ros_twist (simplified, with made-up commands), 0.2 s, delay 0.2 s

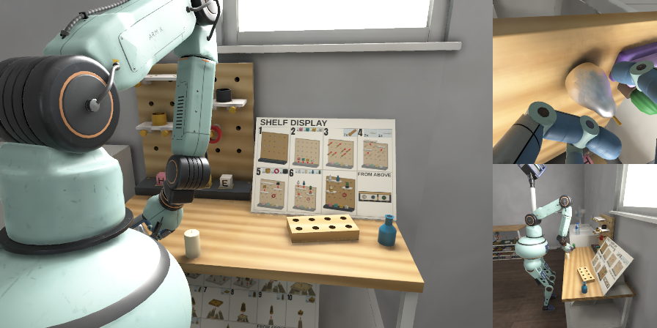R 308 58 37, 25 54 -80, 33 73 60, 63, tips 0 29 102, 39 22 147, -39 22 147. Base. Camera -424 -311 502, 93 15 -33, 15 -99 -2

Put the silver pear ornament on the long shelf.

twist: {linear: {x: 0.010, y: 0.022, z: -0.032}, angular: {x: 0.00, y: 0.00, z: 0.00}}
gripper: {position: 0.063}
thumb: {thumb_x: 0.000, thumb_y: 0.000, thumb_z: 0.000}
index: {index_x: 0.000, index_y: 0.000, index_z: 0.000}
middle: {middle_x: 0.000, middle_y: 0.000, middle_z: 0.000}
cmd_vel: {linear: {x: 0.000, y: 0.000}, angular: {z: 0.00}}
